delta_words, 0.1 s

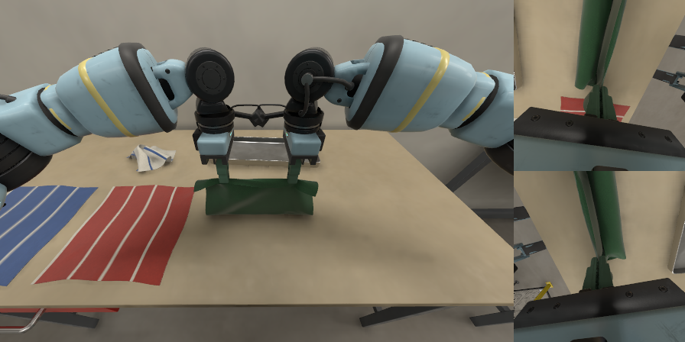R 82 280 280, 0 100 -9, 0 9 100, 2. L -76 281 281, 0 100 -9, -1 -9 -100, 2. Base. Head 0 43. Camera 1285, 0 68 73, 100 0 0

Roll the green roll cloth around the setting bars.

R down 1 away 2 tipaway 0 open 3 L down 1 away 1 tipaway 0 open 3 E500501
